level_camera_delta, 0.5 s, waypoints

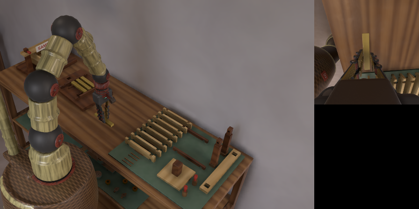R -214 1268 1329, 2 100 -1, 67 -1 74, 21. Base. Camera 2161, 3 66 75, 100 -5 0

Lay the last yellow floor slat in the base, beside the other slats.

R381497660501502502490
